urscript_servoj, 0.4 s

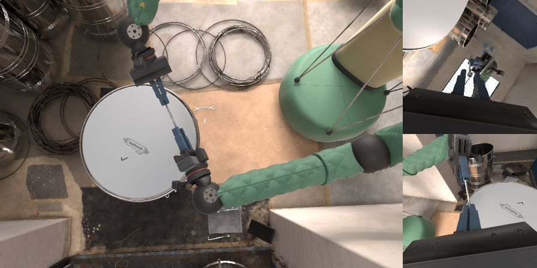R joints 53 76 -73 97 -39 43 -83, 734 -461 746, 33 78 -53, 92 -39 0, 2. L joints 40 -13 -31 60 90 -81 -147, 776 -360 753, -38 -91 -17, 27 -28 92, 18. Torso joints 573. Camera 827 -228 1534, -12 -10 -99, -68 74 1
servoj([0.9175, 1.3287, -1.2794, 1.6981, -0.6819, 0.7453, -1.4548]) # right
rq_move(250) # right
servoj([0.6979, -0.2207, -0.5450, 1.0518, 1.5654, -1.4104, -2.5715]) # left
rq_move(212) # left
set_torso([0.573])

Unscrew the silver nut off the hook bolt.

rq_move(255) # right
servoj([0.6989, -0.2251, -0.5380, 1.0444, 1.5649, -1.4186, -2.7630]) # left
rq_move(233) # left
